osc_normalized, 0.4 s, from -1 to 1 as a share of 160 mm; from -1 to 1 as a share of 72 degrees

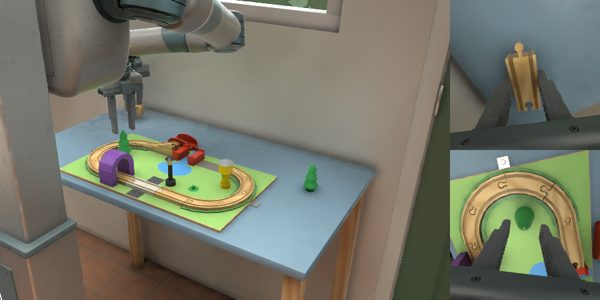R 406 189 104, 0 0 -100, 94 -34 0, 47. L 683 398 42, 0 0 -100, -93 36 0, 38. Base. Camera -573 -768 678, 77 46 -43, 52 -85 2

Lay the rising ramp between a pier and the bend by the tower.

[0.104, -0.443, 0.059, 0.001, -0.002, 0.000, 0.17, -0.183, -0.490, 0.049, 0.002, 0.002, -0.352, 0.55, 0.000, 0.000, 0.000]
